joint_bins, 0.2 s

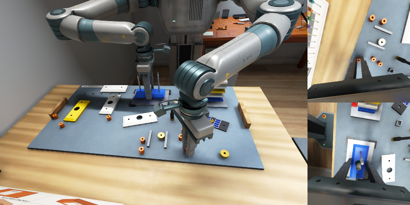R joints 83 40 -96 126 80 -85 -4, 472 -161 911, 0 0 -100, 100 0 0, 57. L joints 83 5 -93 53 86 -82 -11, 748 11 893, 1 0 -100, -87 -49 -1, 15. Torso joints 735. Base. Camera 1049 -15 1344, -75 -17 -64, -15 98 -9

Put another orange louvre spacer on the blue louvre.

126 128 127 127 126 129 128 94 131 128 126 128 132 126 128 18 129 128 128 128
